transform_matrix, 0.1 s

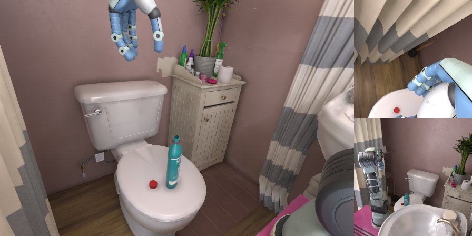R 571 173 574, -20 -30 -93, 73 59 -34, 40, tips 13 17 104, 18 68 105, 3 70 105, -10 71 102, -23 73 92. Camera 283 314 603, 72 -55 -43, -57 -81 9
matrix: -0.651 0.732 -0.199 0.571 0.752 0.587 -0.299 0.173 -0.102 -0.344 -0.933 0.574; gripper: 0.040; thumb: 0.013 0.017 0.104; index: 0.018 0.068 0.105; middle: 0.003 0.070 0.105; ring: -0.010 0.071 0.102; little: -0.023 0.073 0.092

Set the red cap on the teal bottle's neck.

matrix: -0.783 0.591 -0.196 0.601 0.618 0.698 -0.362 0.160 -0.077 -0.404 -0.911 0.556; gripper: 0.050; thumb: 0.013 0.008 0.104; index: 0.018 0.069 0.106; little: -0.023 0.072 0.092
